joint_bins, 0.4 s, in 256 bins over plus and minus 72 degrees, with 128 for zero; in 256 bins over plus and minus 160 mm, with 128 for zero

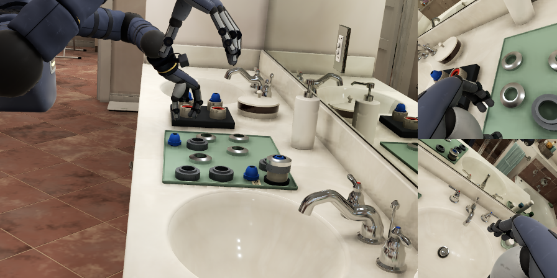R joints 87 88 -42 119 -92 102 -141, 391 -419 335, 0 0 -100, 98 -20 0, 96, tips 15 -12 123, 21 106 124, 4 106 125, -13 107 122, -28 104 102. L joints 80 39 -89 125 47 -106 111, 474 147 75, 0 0 -100, -87 -50 0, 38, tips 15 -20 125, 24 -73 125, 6 -73 126, -10 -40 66, -21 -39 59. Torso joints 711. Base. Camera 202 -1426 497, 21 93 -29, 98 -19 8

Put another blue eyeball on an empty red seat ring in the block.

128 127 128 128 128 129 128 255 128 128 128 128 128 128 128 128 128 128 128 128 128 128 128 138 106 111 125 139 124 159 102 128 128 128 128 128 128 128 128 128 128 128 128 128 128 128 127 128 128 128
